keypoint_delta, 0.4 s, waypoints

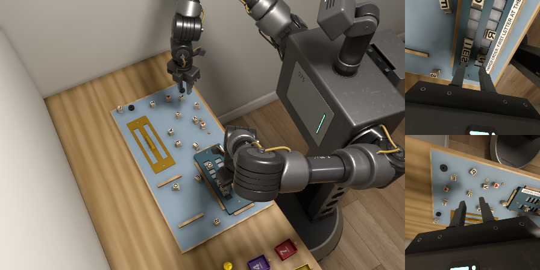R -78 1070 897, 0 100 0, 82 0 -57, 31. L 88 1162 549, 0 100 0, 86 0 51, 31. Base. Camera 2061, -1 84 54, 100 1 0

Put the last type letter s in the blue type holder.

R500500500500500499500500499 L450511396497500507504500496 B500500500
